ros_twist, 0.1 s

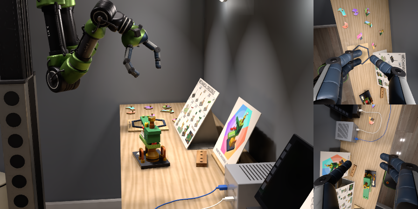R 423 -462 445, 33 -23 -91, -93 -26 -27, 65, tips 0 -42 145, 12 41 147, -12 41 146. L 422 462 443, 33 23 -91, 93 -26 27, 18, tips 0 18 145, 12 -17 146, -12 -17 147. Base. Camera 326 -1885 650, 9 97 -23, 100 -9 -1

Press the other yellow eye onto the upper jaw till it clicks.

right_twist: {linear: {x: -0.003, y: 0.005, z: 0.003}, angular: {x: 0.00, y: 0.00, z: 0.00}}
right_gripper: {position: 0.066}
right_thumb: {thumb_x: 0.000, thumb_y: 0.000, thumb_z: 0.000}
right_index: {index_x: 0.000, index_y: 0.000, index_z: 0.000}
right_middle: {middle_x: 0.000, middle_y: 0.000, middle_z: 0.000}
left_twist: {linear: {x: -0.003, y: 0.005, z: -0.001}, angular: {x: 0.00, y: 0.00, z: 0.00}}
left_gripper: {position: 0.018}
left_thumb: {thumb_x: 0.000, thumb_y: 0.000, thumb_z: 0.000}
left_index: {index_x: 0.000, index_y: 0.000, index_z: 0.000}
left_middle: {middle_x: 0.000, middle_y: 0.000, middle_z: 0.000}
cmd_vel: {linear: {x: 0.038, y: -0.106}, angular: {z: 0.00}}
